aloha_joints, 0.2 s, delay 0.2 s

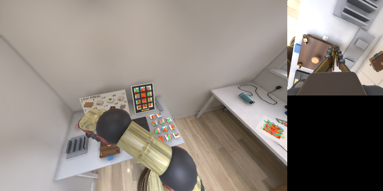R joints -58 27 35 76 0 42 -69, 364 543 80, 0 1 -100, 80 60 1, 2. Torso joints 253. Base. Camera 55 194 924, 68 -5 -73, -6 -100 1
[-1.018, 0.463, 0.606, 1.323, 0.003, 0.733, -1.196, 0.02, 0.253, 0.000, 0.000, 0.000]

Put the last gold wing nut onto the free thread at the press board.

[-1.006, 0.455, 0.612, 1.333, -0.008, 0.721, -1.200, 0.00, 0.253, 0.000, 0.000, 0.000]
